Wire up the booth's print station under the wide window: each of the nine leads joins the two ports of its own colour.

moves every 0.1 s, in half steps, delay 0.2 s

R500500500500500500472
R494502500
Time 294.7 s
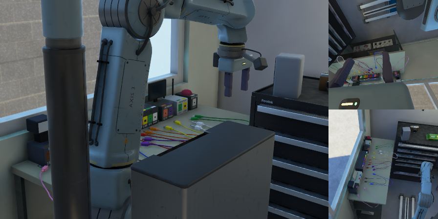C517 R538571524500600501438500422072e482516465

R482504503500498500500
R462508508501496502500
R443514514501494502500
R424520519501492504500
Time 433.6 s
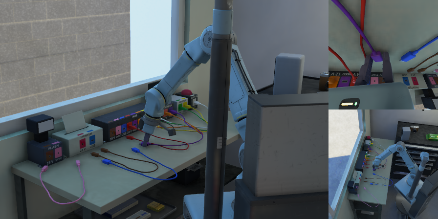C517 R480659657474597505483500402024e544553626

hold
hold
hold
R502484499500504500500
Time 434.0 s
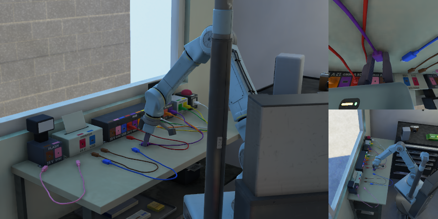C517 R480659658475597504483500402019e544553626

R504468500500506500500
R510452503501510502500
R508450510501514502500
R498464533500520500500
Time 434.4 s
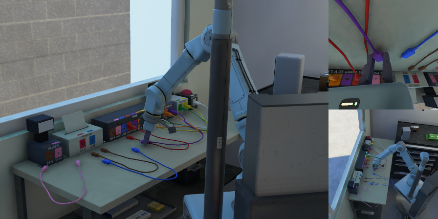C517 R481655658475597505480500402019e545551624

R486486563500526500500
R479498588501532502500
R477498595501534504500
R476500598503534503500
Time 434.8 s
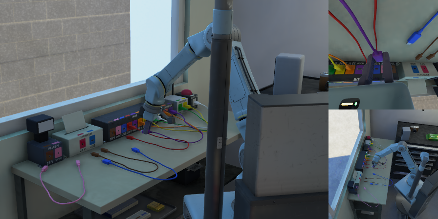C517 R480648665475597509466500406019e545550622

R477502590503532503500
R483508560503524503500
R491514532501516502500
R496518512501510502500
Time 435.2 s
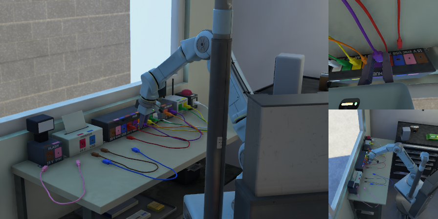C517 R475648686476596516443500418019e538558629

R498518505500506500500
R496512501
R494504502
hold
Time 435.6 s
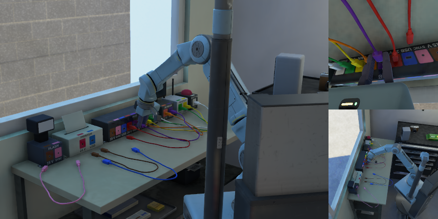C517 R474651690477596519436499423019e535561631

hold
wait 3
R499500503
R495500504503500501500
R493500505
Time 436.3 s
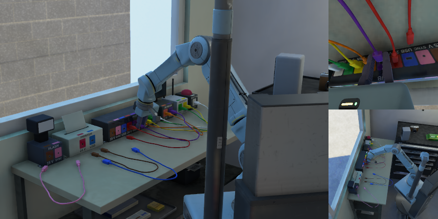C517 R473652690477596518436500423019e535562632

R493500505
R494500507
R492500507
R490500508
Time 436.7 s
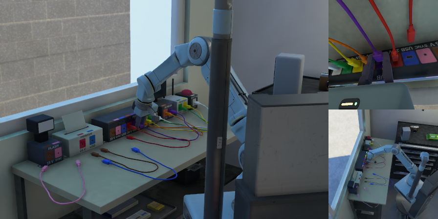C517 R472652692477595520436500423019e534563632

R490500506
R488500507
R487500510
R485500510501500502500
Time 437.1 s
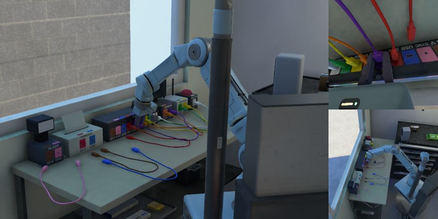C517 R471652692477596519436500423019e533564633

R485500510
R483500511
hold
hold
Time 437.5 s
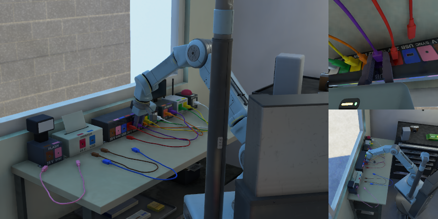C517 R470652693478596518435500424019e532565633

R493500505
R502500499
R504500499
hold
hold
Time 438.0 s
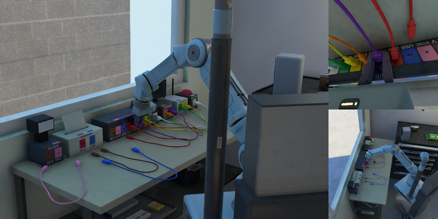C517 R470652693477595519436500424019e533564633

R499500498500500500510
R499500498500500500505
hold
hold
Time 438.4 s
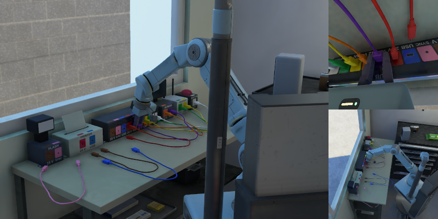C517 R470652693476595520436500423021e533564633

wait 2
R502480499
R501464497
R498468490500502500500
R490486480500504500500
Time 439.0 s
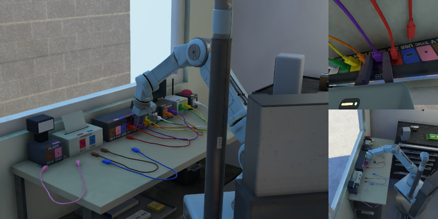C517 R470650692476595519436500423024e533563632

R473494459503508501500
R454496438505514502500
R442498424505516502500
R439498421505518502500
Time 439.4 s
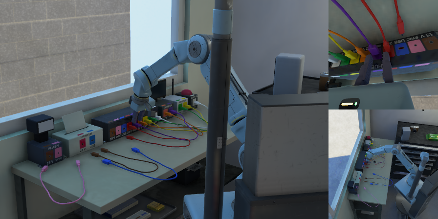C517 R468646688477595521433500426024e532560627

R439500421505518502500
R436500420505516502500
R439500421505516502500
R438502419505518502500
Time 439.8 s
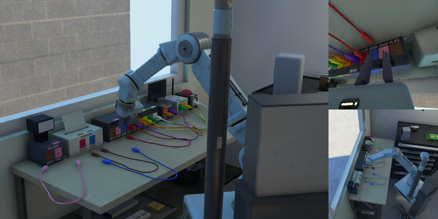C517 R455645670478594528424501435024e522557614

R438502419505518502500
R438500419505518502500
R439500421505518502500
R438500419506518504500
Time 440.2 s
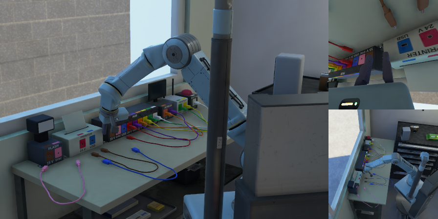C517 R441646653480592534416502446024e511557598

R438502419505518502500
R439500421505516502500
R437502422505516502500
R438500419505518502500
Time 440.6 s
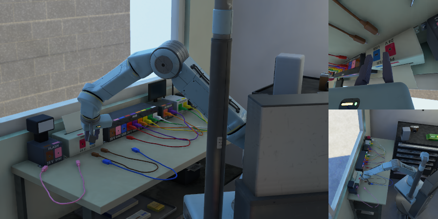C517 R428645635484590540409502458024e501562584

R438500419504518505500
R438502419504518505500
R439502421505516502500
R440502423505516502500
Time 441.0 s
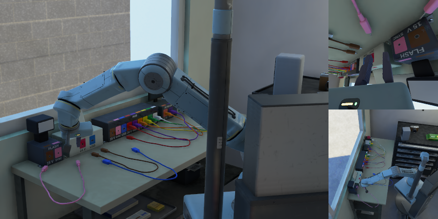C517 R415646617487588545404501471024e493570571

R446506429505514502500
R454510438505512502500
R469512459503508501500
R482510477
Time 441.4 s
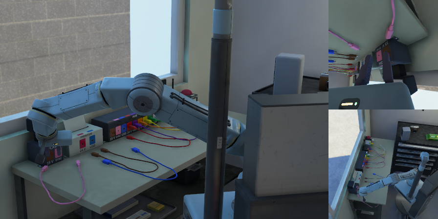C517 R402646600492586550402500483024e484584561

R493506492
hold
R500500500
R500500500
